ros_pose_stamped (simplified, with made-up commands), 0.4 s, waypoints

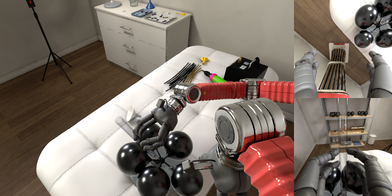R 638 -280 234, 73 61 -32, 64 -77 0, 13, tips 18 -14 145, 18 15 145, -18 15 144, -18 -14 145. L 463 -89 293, 0 0 -100, 0 -100 0, 126, tips 18 74 147, 18 -74 147, -18 -74 147, -18 74 147. Camera 612 93 759, 0 -75 -67, -100 5 -5
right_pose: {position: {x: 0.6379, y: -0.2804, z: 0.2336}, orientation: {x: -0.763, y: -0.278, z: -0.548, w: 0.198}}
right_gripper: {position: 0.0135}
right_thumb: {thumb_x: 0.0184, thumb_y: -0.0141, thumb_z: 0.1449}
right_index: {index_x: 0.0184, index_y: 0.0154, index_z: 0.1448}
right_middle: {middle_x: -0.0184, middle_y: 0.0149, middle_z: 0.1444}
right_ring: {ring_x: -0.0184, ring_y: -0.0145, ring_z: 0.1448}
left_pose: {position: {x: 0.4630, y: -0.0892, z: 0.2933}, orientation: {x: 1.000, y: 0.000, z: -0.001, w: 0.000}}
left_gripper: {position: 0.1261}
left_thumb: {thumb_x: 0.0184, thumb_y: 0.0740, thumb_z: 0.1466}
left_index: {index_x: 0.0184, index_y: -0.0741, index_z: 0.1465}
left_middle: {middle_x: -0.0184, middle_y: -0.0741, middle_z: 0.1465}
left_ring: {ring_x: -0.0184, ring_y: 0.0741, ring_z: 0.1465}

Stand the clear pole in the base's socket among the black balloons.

right_pose: {position: {x: 0.6035, y: -0.3095, z: 0.2368}, orientation: {x: -0.688, y: -0.250, z: -0.641, w: 0.232}}
right_gripper: {position: 0.0000}
right_thumb: {thumb_x: 0.0184, thumb_y: 0.0230, thumb_z: 0.1194}
right_index: {index_x: 0.0184, index_y: -0.0346, index_z: 0.1051}
right_middle: {middle_x: -0.0184, middle_y: -0.0342, middle_z: 0.1054}
right_ring: {ring_x: -0.0184, ring_y: 0.0359, ring_z: 0.1035}
left_pose: {position: {x: 0.4633, y: -0.0894, z: 0.2931}, orientation: {x: 1.000, y: 0.000, z: 0.000, w: 0.000}}
